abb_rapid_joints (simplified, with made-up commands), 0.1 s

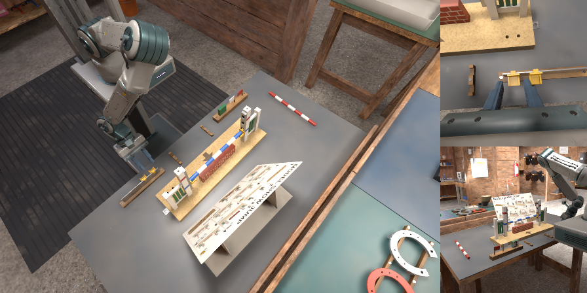R joints -4 63 -42 141 -44 -66 29, 417 -174 838, 53 0 -85, 1 -100 0, 36. Torso joints 610. Base. Camera 933 -243 1686, -36 34 -87, 73 69 -3
MoveAbsJ [-4.1,62.8,-41.5,141.1,-43.8,-65.7,29.1], v10, fine, tool0;
g_MoveTo 36.4;
Set_torso [609.8];
Set_base [0.0,0.0,0.0];

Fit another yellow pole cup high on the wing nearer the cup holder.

MoveAbsJ [-3.4,65.1,-39.6,138.9,-42.3,-65.2,29.7], v100, fine, tool0;
